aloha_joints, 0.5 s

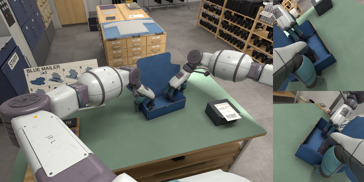R joints 90 34 -76 70 105 -68 -74, 796 -119 856, 7 -1 -100, -17 98 -2, 29, tips 22 35 152, 30 83 153, 6 86 154. L joints 101 37 -96 88 91 -54 -34, 747 98 850, 3 23 -97, -18 96 22, 44, tips 21 -26 153, 30 -90 154, 6 -90 155. Torso joints 481. Base. Camera 89 253 1535, 76 -14 -64, -21 -98 -3
[1.755, 0.654, -1.669, 1.530, 1.584, -0.947, -0.586, 0.37, 0.021, -0.026, 0.153, 0.030, -0.090, 0.154, 0.006, -0.090, 0.155, 1.566, 0.593, -1.324, 1.226, 1.836, -1.194, -1.298, 0.25, 0.022, 0.035, 0.152, 0.030, 0.083, 0.153, 0.006, 0.086, 0.154, 0.481, 0.000, 0.000, 0.000]

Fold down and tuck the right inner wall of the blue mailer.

[1.748, 0.636, -1.685, 1.513, 1.565, -0.948, -0.580, 0.50, 0.021, -0.026, 0.153, 0.032, -0.120, 0.154, 0.006, -0.091, 0.155, 1.525, 0.587, -1.268, 1.153, 1.912, -1.208, -1.404, 0.04, 0.022, 0.046, 0.150, 0.030, 0.073, 0.151, 0.006, 0.079, 0.152, 0.480, 0.000, 0.000, 0.000]
